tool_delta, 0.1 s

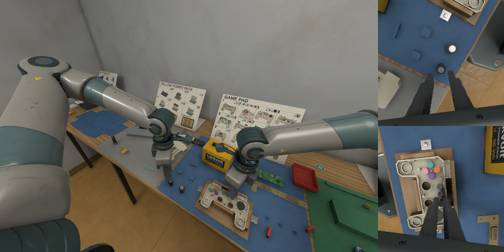R 171 488 255, 0 100 0, 72 0 70, 11. L -85 465 327, 0 100 0, 7 0 -100, 31. Base. Camera 545, 0 56 83, 100 0 0

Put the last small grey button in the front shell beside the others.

R501501504500500500498 B500500500
